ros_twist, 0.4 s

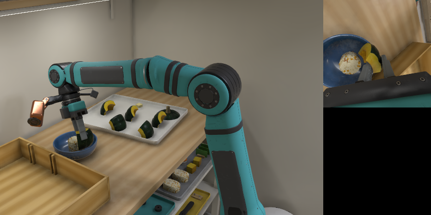R 649 192 96, -42 5 -91, -90 12 42, 24. Base. Camera -240 724 668, 63 -66 -42, -72 -69 1

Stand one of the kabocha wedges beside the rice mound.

twist: {linear: {x: 0.007, y: 0.001, z: -0.050}, angular: {x: 0.00, y: 0.00, z: 0.00}}
gripper: {position: 0.022}
cmd_vel: {linear: {x: 0.000, y: 0.000}, angular: {z: 0.000}}
